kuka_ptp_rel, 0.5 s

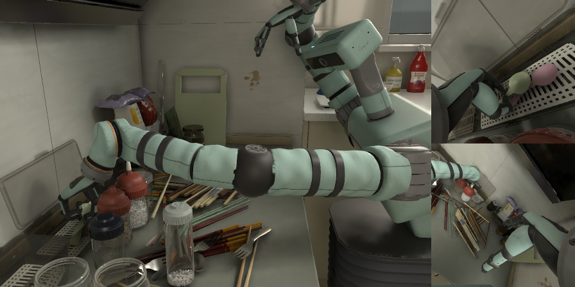R joints 164 48 -63 91 -138 152 -160, 405 -10 362, 0 0 -100, 100 0 0, 81, tips 13 -10 103, 18 89 104, 3 90 105. L joints 111 49 -68 40 93 -83 60, 814 290 29, -7 -2 -100, -95 -30 7, 0, tips 15 -29 91, 16 -44 92, 6 -37 55. Torso joints 56. Camera 422 949 417, 14 -95 -29, -99 -14 -2

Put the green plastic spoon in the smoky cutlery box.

L: PTP_REL {A1 -0.07, A2 0.06, A3 -0.01, A4 0.22, A5 -0.04, A6 0.00, A7 0.16}
L: GRIP(5.1)
L: SET_thumb({thumb_x -0.2, thumb_y 7.8, thumb_z 1.4})
L: SET_index({index_x -1.5, index_y -8.3, index_z 1.1})
